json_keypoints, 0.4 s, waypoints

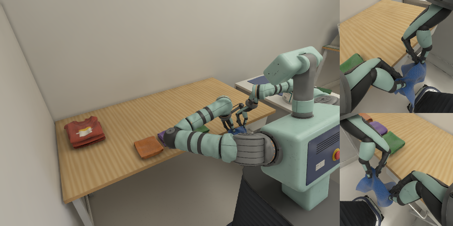R 386 -54 852, -49 26 -83, 87 25 -43, 0, tips 12 29 104, 18 40 105, 4 42 103. L 386 22 854, -48 -27 -84, -87 24 42, 4, tips 16 -26 105, 18 -42 105, 3 -44 103. Base. Camera -200 691 1523, 74 -38 -55, -48 -88 -4
{"right": {"points": [445.1, -85.3, 952.3, 377.8, -56.4, 856.7, 395.1, -51.5, 848.1], "thumb": [12.1, 29.4, 104.4], "index": [18.2, 40.2, 104.9], "middle": [4.3, 41.9, 102.5]}, "left": {"points": [443.2, 53.7, 953.9, 375.2, 24.5, 858.7, 396.4, 18.7, 848.4], "thumb": [16.4, -26.2, 104.9], "index": [18.1, -41.8, 105.4], "middle": [2.8, -44.2, 102.8]}, "base": [0.0, 0.0, 0.000]}

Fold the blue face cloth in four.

{"right": {"points": [445.1, -85.6, 946.0, 377.9, -56.7, 850.3, 395.4, -51.8, 841.7], "thumb": [17.5, 62.6, 86.7], "index": [14.3, 16.6, 90.7], "middle": [4.2, 37.2, 99.7]}, "left": {"points": [443.1, 54.6, 947.0, 376.7, 25.0, 851.0, 394.6, 20.2, 842.3], "thumb": [17.4, -62.7, 86.1], "index": [14.0, -16.4, 90.6], "middle": [3.7, -39.1, 99.6]}, "base": [0.0, -0.2, 0.000]}
